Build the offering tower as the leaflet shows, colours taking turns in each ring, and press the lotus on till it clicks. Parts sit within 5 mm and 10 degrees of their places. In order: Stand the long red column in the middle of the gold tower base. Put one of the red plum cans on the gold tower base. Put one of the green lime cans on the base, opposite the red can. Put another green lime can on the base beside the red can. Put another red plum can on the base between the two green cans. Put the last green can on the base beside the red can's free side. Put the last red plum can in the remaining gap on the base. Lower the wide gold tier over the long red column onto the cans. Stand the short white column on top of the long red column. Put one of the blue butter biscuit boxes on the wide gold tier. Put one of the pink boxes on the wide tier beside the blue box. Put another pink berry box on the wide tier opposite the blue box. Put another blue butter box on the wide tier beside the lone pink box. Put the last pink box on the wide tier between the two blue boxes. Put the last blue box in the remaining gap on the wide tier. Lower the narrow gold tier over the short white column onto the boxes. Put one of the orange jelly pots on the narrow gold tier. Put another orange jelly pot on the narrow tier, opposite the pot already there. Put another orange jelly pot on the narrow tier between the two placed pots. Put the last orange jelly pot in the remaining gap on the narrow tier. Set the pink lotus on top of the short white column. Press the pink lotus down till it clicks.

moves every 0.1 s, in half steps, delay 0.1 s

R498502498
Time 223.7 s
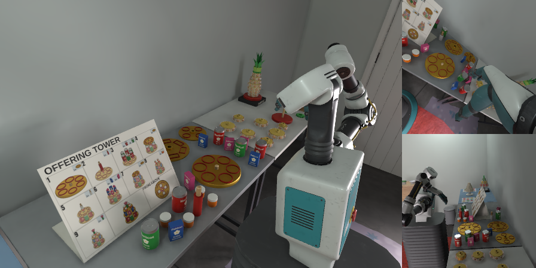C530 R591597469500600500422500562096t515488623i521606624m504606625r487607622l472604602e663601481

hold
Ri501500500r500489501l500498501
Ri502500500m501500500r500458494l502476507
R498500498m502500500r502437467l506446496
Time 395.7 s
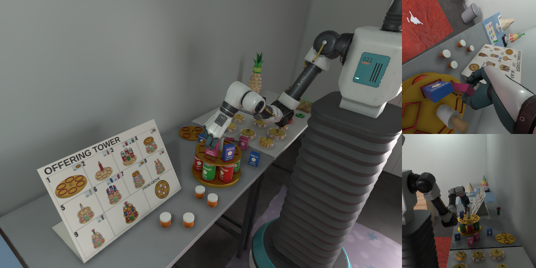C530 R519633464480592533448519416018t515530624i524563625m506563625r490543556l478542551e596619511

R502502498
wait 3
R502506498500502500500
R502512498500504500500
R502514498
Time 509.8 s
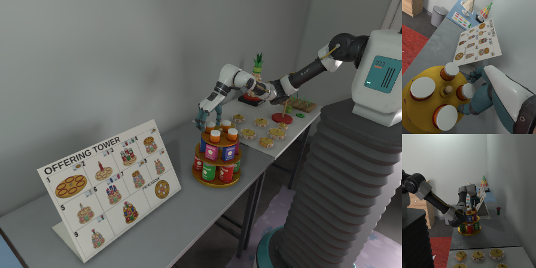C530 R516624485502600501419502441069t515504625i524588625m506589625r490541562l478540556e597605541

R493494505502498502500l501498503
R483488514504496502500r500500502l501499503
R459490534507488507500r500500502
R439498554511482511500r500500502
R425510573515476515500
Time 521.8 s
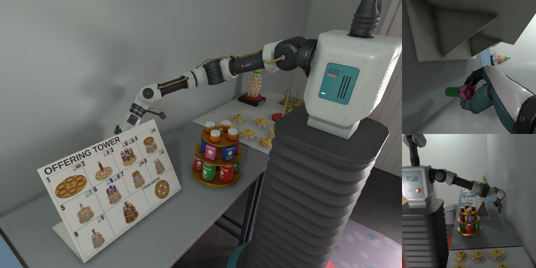C530 R431650488451587503494500400032t515518624i524565625m506565625r490542556l478542551e536576528

B443513475
B450511478
B461509482
R490512503t502513498 B478505490
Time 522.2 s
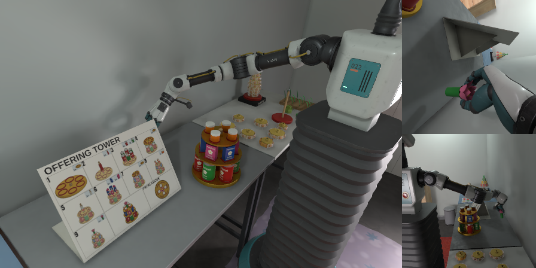C530 R456647515449586507487500401032t515518624i524565625m506565625r490542556l478542551e558579542

R492510495 B490501495
R499504492500500500500 B488498494
B474497488
R512494503 B458497481
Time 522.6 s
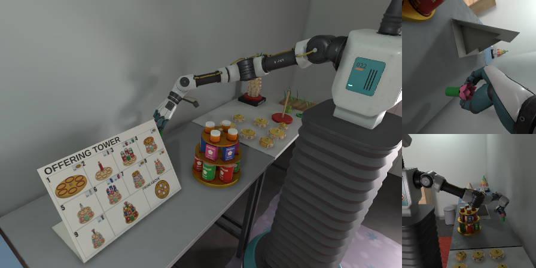C530 R459650522451587508484501401032t516518624i524565625m506565625r490542556l478542551e564581548

B447496476
B443496474
B445496474
R501498492500500500500 B454496479
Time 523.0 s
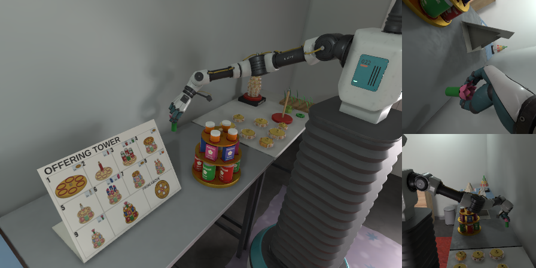C530 R480649553450586511478500402032t516518624i524565625m506565625r490542556l478542551e586580570

B468497485
R501498492 B485499493
hold
hold
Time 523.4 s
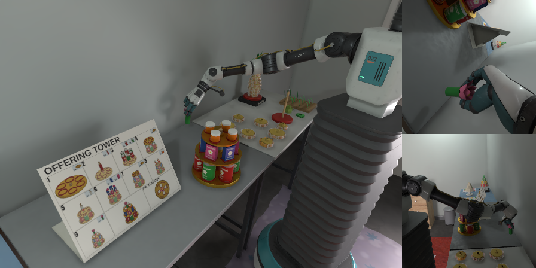C530 R491649566451586512475499403032t516518624i524565625m506565625r490542556l478542551e595581577

hold
Rt500513498i500493498
R510496505
hold
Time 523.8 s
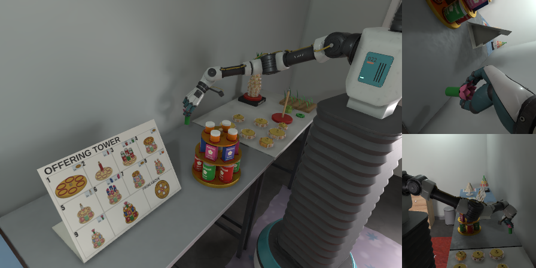C530 R490649565451586513475500403032t516518624i524565625m506565625r490542556l478542551e594581577

hold
hold
hold
hold
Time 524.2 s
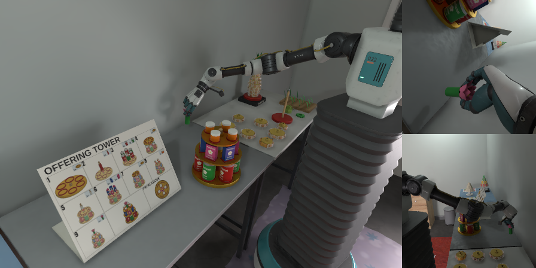C530 R490649565451586513475500403032t515518624i525565625m506565625r490542556l478542551e594581576

R508498501
R506492497
R507478491
R504460476500500500500
R505440452500498500500
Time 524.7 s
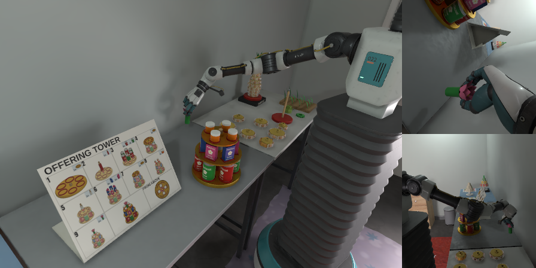C530 R490646563451586513475500403032t515518624i525565625m506565625r490542556l478542551e595579578

R503426428500494500500
R506422410500492500500
R509426402498492500500
R514432399498492500500t502513498
